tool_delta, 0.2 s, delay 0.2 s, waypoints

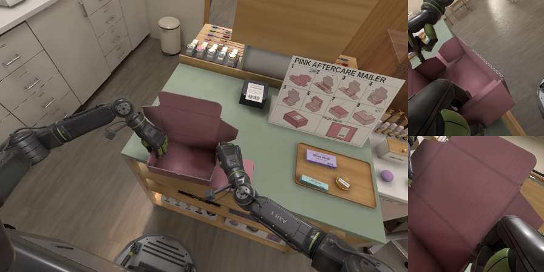R 90 650 360, -15 78 61, -19 -63 76, 0, tips 21 44 80, 17 49 125, 6 43 75, -10 40 66, -22 39 60. L -154 698 370, -2 99 -10, -92 2 38, 4, tips 16 -40 124, 21 -61 125, 4 -58 125, -12 -56 121, -28 -59 109. Base. Camera 1580, 5 83 55, 100 -5 0

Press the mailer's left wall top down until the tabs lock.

R500499501501500501500t500500500i500497499m500500500r500500500l500499501 L500500502500499500496t501478490i500511496m500507496r500503499l500500500 B500500499
